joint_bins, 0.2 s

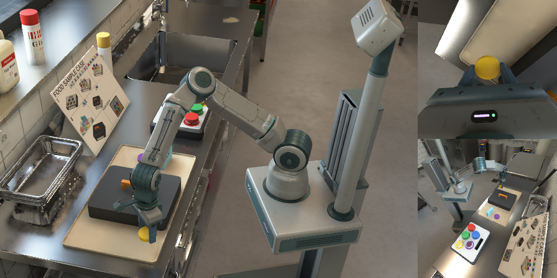R joints -150 -57 -114 103 -60 63 38, 560 123 61, 1 0 -100, 35 -93 0, 56. Torso joints 540. Base. Camera 653 1225 1217, -20 -79 -58, -98 21 4

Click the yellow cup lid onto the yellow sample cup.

158 138 137 146 132 127 114 107 128 128 128 128
